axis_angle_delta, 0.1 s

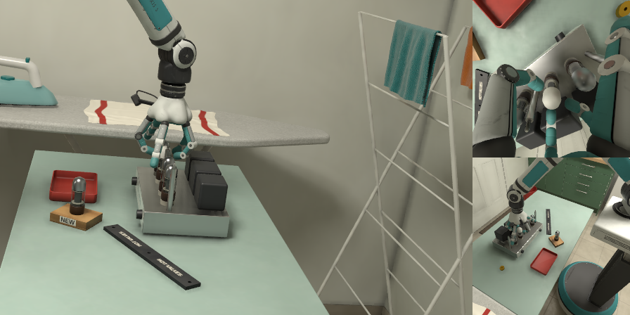R 549 310 125, 0 0 -100, 100 8 0, 47, tips 0 -31 133, 113 -36 129, 18 26 133, -18 25 133, -113 -37 129. Camera 481 -1260 603, 15 95 -28, 98 -11 14

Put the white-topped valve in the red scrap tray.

position: 0.0 0.1 -0.3; rotation: 0.60 -0.78 0.20 0.1; gripper: 4.7; thumb: 0.0 -0.1 0.0; index: 0.0 0.0 0.0; middle: 0.0 0.0 0.0; ring: 0.0 0.0 0.0; little: 0.0 0.0 0.0
